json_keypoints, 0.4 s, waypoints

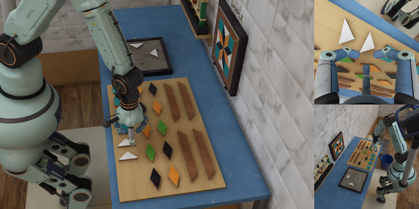R 310 -233 47, 0 1 -100, 5 100 1, 36, tips 0 -26 132, 23 13 132, -23 13 132. Base. Camera 249 -1085 1003, 13 71 -69, 99 -17 1
{"arm": {"points": [310.1, -233.9, 166.7, 308.9, -261.3, 46.6, 312.0, -205.0, 46.9], "thumb": [0.0, -26.2, 132.1], "index": [22.6, 12.9, 132.4], "middle": [-23.1, 12.7, 132.4]}, "base": [0.0, 0.0, 0.000]}

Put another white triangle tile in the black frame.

{"arm": {"points": [289.9, -295.3, 146.3, 290.6, -323.5, 26.3, 290.6, -267.0, 26.3], "thumb": [0.0, -25.6, 132.2], "index": [22.7, 13.0, 132.6], "middle": [-22.6, 12.0, 132.2]}, "base": [-0.1, 0.0, 0.000]}
